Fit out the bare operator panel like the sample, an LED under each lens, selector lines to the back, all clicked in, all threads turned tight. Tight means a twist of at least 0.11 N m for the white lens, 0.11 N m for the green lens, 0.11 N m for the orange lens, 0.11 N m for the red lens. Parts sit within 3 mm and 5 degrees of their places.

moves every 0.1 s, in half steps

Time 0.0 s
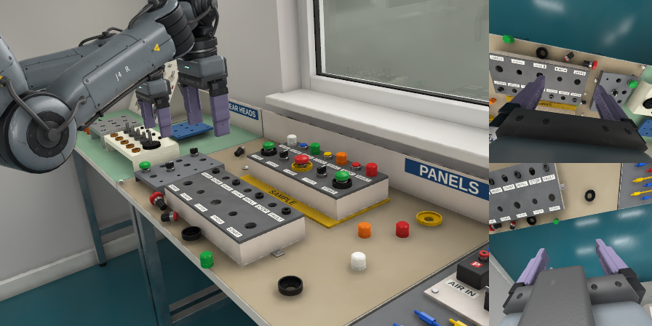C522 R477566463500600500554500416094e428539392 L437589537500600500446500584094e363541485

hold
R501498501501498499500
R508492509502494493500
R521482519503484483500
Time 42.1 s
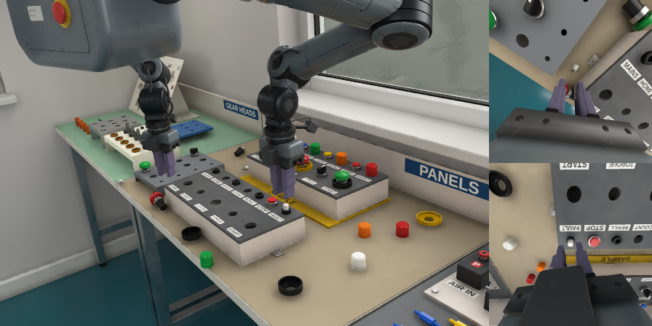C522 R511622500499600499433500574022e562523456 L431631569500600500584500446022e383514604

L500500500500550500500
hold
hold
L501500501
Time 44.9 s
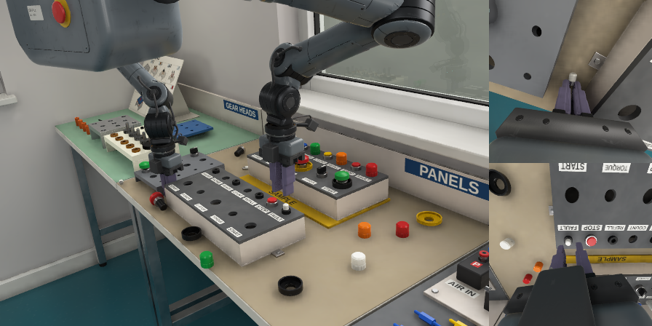C522 R510619502494600501430495571022e562522455 L432647568500600500574500433008e387525601

R487458532508480526500e515470481 L503436500500504497500
R486460535509478527500 L504430499499510493500
R485462536512478527500 L510430493499518487500
R486462538512478527500 L521434488498526483500
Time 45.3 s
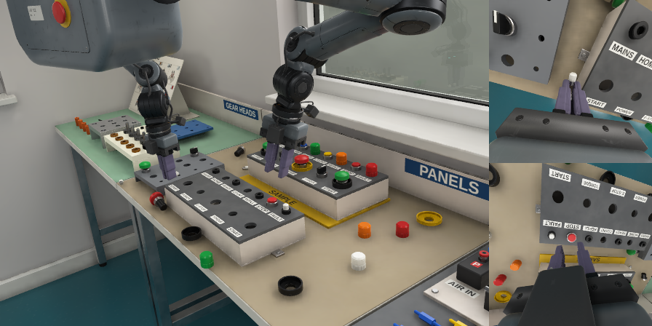C522 R507612509476597505423478559027e565517451 L433633568506600499569495427008e380517603

R488462539512478527500 L533440480498530477500e469464502
R488464542514480526500 L543446476499530476500e476474501
R486466544516482526500 L549454470501528477500e486488500
R486468544516482526500 L555460464501528477500e496494501
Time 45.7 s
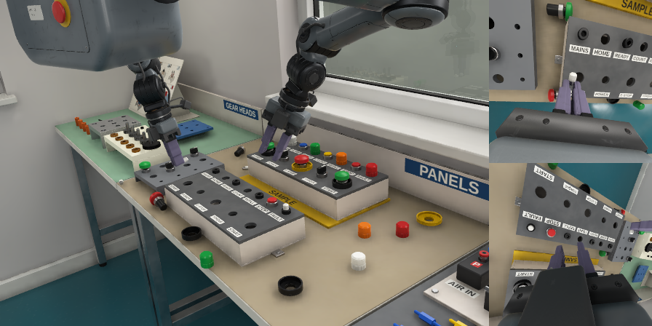C522 R504603519454588511421454541027e566515450 L443620561524597495546484413008e375512603

R485470545516482526500 L559466463502530476500
R482472548519482526500 L560470462503530475500
R476482545521482525500 L560476462506528475500
R471492542519484523500 L562480460506528475500
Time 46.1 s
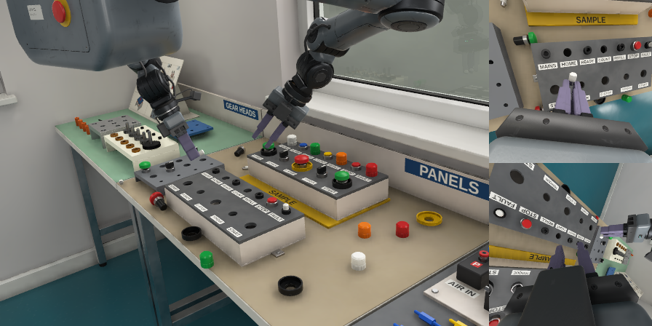C522 R500598529437576514427435523027e565516452 L457614553540591492522482404008e377513603

R468508530514488517500 L565482460506526475500
R469522516507494510500 L565484460509526475500e530518502
R479518507504498504500 L563488459511526473500e533522499
L563490459511526473500
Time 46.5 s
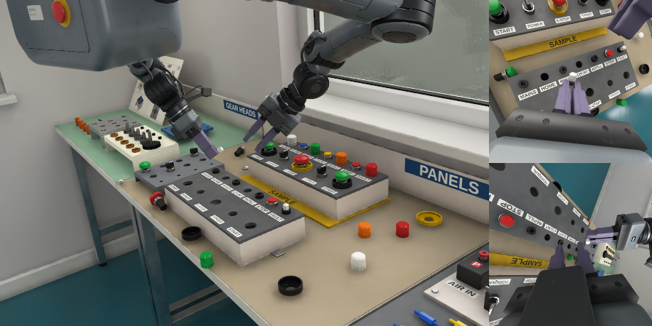C522 R494601533431571515431429516027e563521456 L471611544555583488499486401008e383517603

L563492459511524473500
L562494460513524473500
L556500463513522476500
L549502467510518479500
